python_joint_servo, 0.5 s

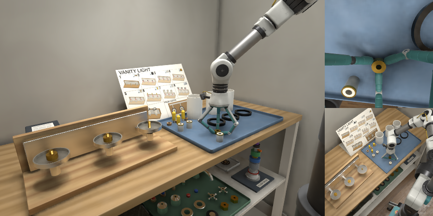R joints 78 64 -123 93 -100 47 -22, 402 -367 -14, 0 0 -100, -54 -84 0, 24, tips 0 -18 168, 15 9 168, -17 10 168. Torso joints 514. Base. Camera 36 349 369, 66 -69 -30, -73 -68 -3
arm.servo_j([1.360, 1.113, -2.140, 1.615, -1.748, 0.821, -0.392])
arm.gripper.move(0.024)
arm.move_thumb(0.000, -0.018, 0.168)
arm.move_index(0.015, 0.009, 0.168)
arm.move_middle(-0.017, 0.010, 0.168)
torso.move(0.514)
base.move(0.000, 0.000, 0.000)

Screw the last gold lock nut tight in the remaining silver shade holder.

arm.servo_j([1.379, 1.128, -2.137, 1.638, -1.747, 0.842, -0.400])
arm.gripper.move(0.007)
arm.move_thumb(0.000, -0.010, 0.164)
arm.move_index(0.008, 0.005, 0.163)
arm.move_middle(-0.008, 0.005, 0.163)
